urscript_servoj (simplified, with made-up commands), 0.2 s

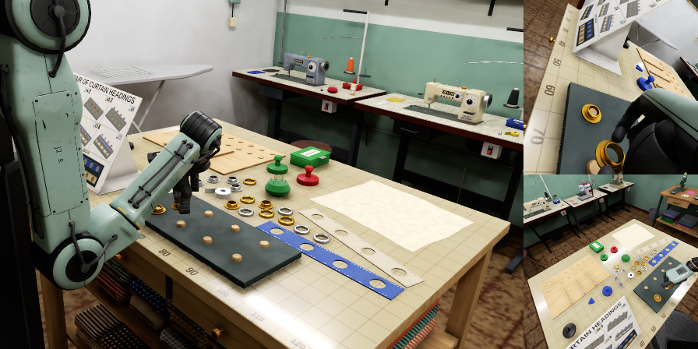R joints -60 -4 130 33 -103 -47, 156 364 73, 0 1 -100, -51 86 1, 21, tips 22 28 129, 23 83 131, 8 54 76, -13 52 68. Torso joints 704. Base. Camera 540 -622 595, -18 91 -37, 97 22 7
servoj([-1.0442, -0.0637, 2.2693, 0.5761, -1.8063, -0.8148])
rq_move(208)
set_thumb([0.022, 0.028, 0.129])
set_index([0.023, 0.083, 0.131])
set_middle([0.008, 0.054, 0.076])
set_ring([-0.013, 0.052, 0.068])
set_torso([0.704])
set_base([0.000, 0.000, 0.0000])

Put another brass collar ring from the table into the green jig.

servoj([-1.0446, -0.0670, 2.2579, 0.5715, -1.7982, -0.8235])
rq_move(242)
set_thumb([0.023, 0.033, 0.128])
set_index([0.023, 0.079, 0.129])
set_middle([0.008, 0.053, 0.077])
set_ring([-0.013, 0.051, 0.068])
set_base([0.000, 0.000, 0.0001])
